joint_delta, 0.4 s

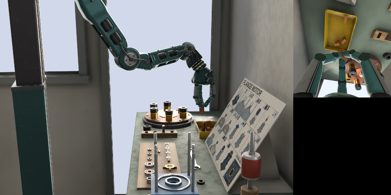R joints -7 26 75 -27 -68 -137, 586 14 125, 3 0 -100, -84 55 -3, 5, tips 0 -9 150, 10 6 151, -11 6 151. Torso joints 777. Camera -9 -1375 505, 23 95 -23, 97 -24 -2

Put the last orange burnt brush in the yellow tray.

R553524399429519654495t500510495i483492490m517492490
